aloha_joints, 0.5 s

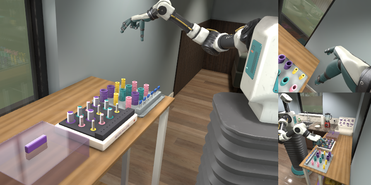R joints 29 66 90 59 -67 8, 522 -583 332, 27 -4 -96, 95 -14 27, 96, tips 15 -12 123, 23 106 124, 6 106 125, -10 40 66, -21 39 59. Torso joints 459. Base. Camera 352 794 601, 7 -91 -40, -99 -11 7
[0.510, 1.156, 1.578, 1.031, -1.171, 0.139, 1.00, 0.015, -0.012, 0.123, 0.023, 0.106, 0.124, 0.006, 0.106, 0.125, -0.010, 0.040, 0.066, -0.021, 0.039, 0.059, 0.459, 0.000, 0.000, 0.000]

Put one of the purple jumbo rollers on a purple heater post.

[0.652, 0.805, 1.417, 0.741, -1.289, -0.002, 1.00, 0.015, -0.012, 0.123, 0.023, 0.106, 0.124, 0.006, 0.106, 0.125, -0.010, 0.040, 0.066, -0.021, 0.039, 0.059, 0.459, 0.000, 0.000, 0.000]
